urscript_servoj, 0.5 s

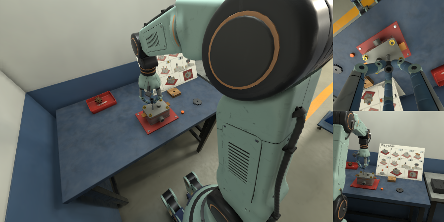R joints 1 6 97 1 66 -31, 442 -4 144, 1 1 -100, 86 50 1, 15, tips 0 -14 146, 13 7 147, -14 8 146. Torso joints 157. Camera 47 168 554, 55 -36 -76, -55 -84 0
servoj([0.0137, 0.1009, 1.6868, 0.0102, 1.1513, -0.5441])
rq_move(229)
set_thumb([0.000, -0.014, 0.146])
set_index([0.013, 0.007, 0.147])
set_middle([-0.014, 0.008, 0.146])
set_torso([0.157])

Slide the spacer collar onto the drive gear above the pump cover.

servoj([0.0140, 0.1123, 1.7291, 0.0156, 1.1051, -0.5471])
rq_move(254)
set_thumb([0.000, -0.006, 0.142])
set_index([0.001, 0.002, 0.141])
set_middle([-0.003, 0.001, 0.140])
